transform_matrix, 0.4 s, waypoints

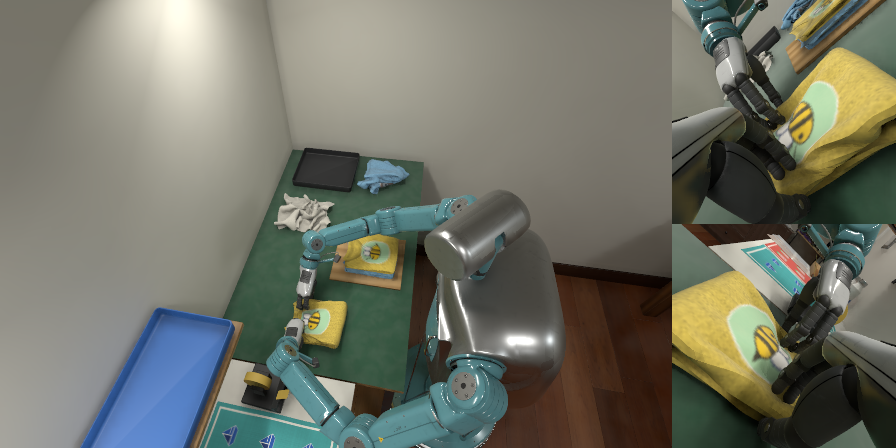R 554 -69 18, 3 14 -99, 17 97 15, 27, tips 15 26 124, 22 68 125, 4 68 125. L 551 61 18, 3 -14 -99, -17 97 -14, 27, tips 15 -25 124, 21 -68 125, 4 -68 125. Base. Camera 291 481 1195, 15 -60 -78, -98 -18 -5
right matrix: -0.985 0.169 0.028 0.554 0.172 0.975 0.143 -0.069 -0.003 0.146 -0.989 0.018; gripper: 0.027; thumb: 0.015 0.026 0.124; index: 0.022 0.068 0.125; middle: 0.004 0.068 0.125
left matrix: -0.984 -0.175 0.027 0.551 -0.177 0.975 -0.137 0.061 -0.002 -0.140 -0.990 0.018; gripper: 0.027; thumb: 0.015 -0.025 0.124; index: 0.021 -0.068 0.125; middle: 0.004 -0.068 0.125
base: 0.000 0.000 0.000

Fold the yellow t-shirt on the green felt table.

right matrix: -0.985 0.168 0.024 0.555 0.170 0.976 0.139 -0.068 0.000 0.141 -0.990 0.015; gripper: 0.009; thumb: 0.016 0.041 0.120; index: 0.020 0.059 0.122; middle: 0.004 0.063 0.123
left matrix: -0.984 -0.175 0.024 0.552 -0.177 0.975 -0.134 0.060 0.001 -0.136 -0.991 0.014; gripper: 0.014; thumb: 0.016 -0.035 0.122; index: 0.021 -0.059 0.124; middle: 0.004 -0.065 0.124
